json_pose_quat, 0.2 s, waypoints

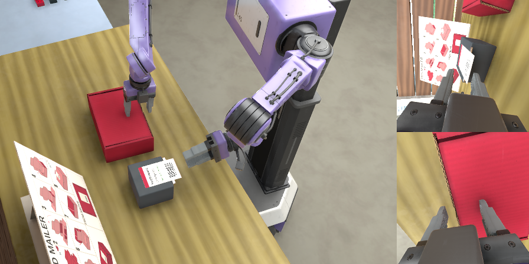R 481 -15 862, 8 0 -100, 100 0 8, 64. L 395 242 883, 97 1 -26, -26 -1 -97, 36. Base. Camera 735 991 2044, -27 -56 -78, -93 35 7
{"right": {"position": [0.481, -0.015, 0.862], "rotation": [0.025, 0.708, 0.706, 0.028], "gripper": 0.064}, "left": {"position": [0.395, 0.242, 0.883], "rotation": [0.433, -0.565, 0.556, -0.428], "gripper": 0.036}, "base": [0.000, 0.000, 0.000]}

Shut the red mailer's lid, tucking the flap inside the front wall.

{"right": {"position": [0.497, -0.025, 0.895], "rotation": [0.028, 0.707, 0.706, 0.029], "gripper": 0.038}, "left": {"position": [0.413, 0.245, 0.866], "gripper": 0.033}}
